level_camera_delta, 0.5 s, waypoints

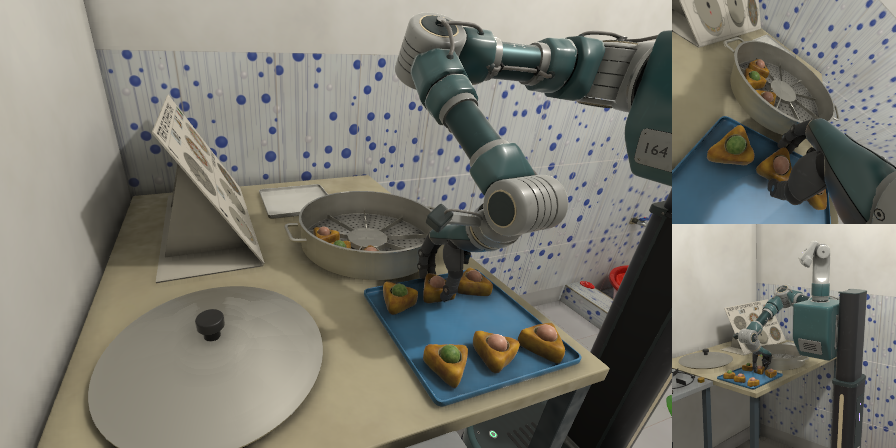R 182 364 518, -8 100 2, -24 -4 97, 46, tips 15 16 125, 24 77 125, 7 77 125, -10 40 66, -21 39 59. Base. Camera 1194, 1 45 89, 100 -3 0

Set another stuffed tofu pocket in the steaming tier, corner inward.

R500467500500500500483t500505500i499497500m500497499r500500496l500501496 B500500500
